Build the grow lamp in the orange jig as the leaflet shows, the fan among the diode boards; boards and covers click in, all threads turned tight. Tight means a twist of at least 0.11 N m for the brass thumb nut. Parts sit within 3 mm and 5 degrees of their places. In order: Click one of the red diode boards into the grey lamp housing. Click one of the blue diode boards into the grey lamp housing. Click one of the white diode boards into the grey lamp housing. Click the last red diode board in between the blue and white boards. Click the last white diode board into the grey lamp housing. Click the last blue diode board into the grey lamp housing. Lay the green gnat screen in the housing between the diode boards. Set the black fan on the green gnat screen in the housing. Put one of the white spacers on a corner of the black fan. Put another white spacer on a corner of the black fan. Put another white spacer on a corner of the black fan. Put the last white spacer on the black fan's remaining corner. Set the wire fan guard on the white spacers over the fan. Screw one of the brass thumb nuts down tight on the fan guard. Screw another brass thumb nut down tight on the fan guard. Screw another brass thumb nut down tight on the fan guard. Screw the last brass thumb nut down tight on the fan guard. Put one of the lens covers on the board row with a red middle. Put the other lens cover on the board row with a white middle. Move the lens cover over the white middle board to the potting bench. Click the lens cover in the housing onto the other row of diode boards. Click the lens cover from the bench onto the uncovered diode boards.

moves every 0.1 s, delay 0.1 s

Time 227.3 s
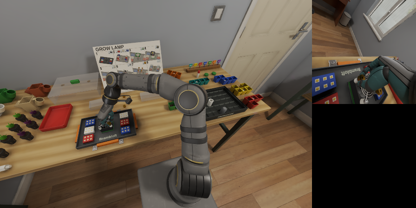C548 R444620328500600500433500426003t509528603i514550605m505537553e527563313

R501499501500514500500
R501499501500514500500
R501499501500514500500
R500499501500514500500t513535480i507466479
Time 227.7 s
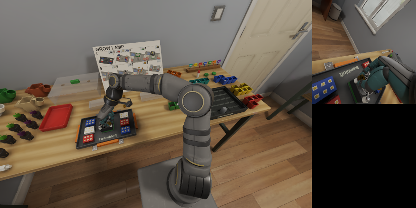C548 R444620328500600500421500439003t509528604i514550605m505537553e530559308

R500499501500514500500
R500499501500513500500
R501499500500510500500
R501500500500507500500
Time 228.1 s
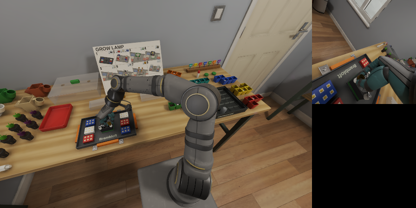C548 R444620328500600500412500452003t514528604i513550605m505537553e531556304

R501499500500506500500
R501499500500505500500
R501499500500504500500
R501499500500504500500
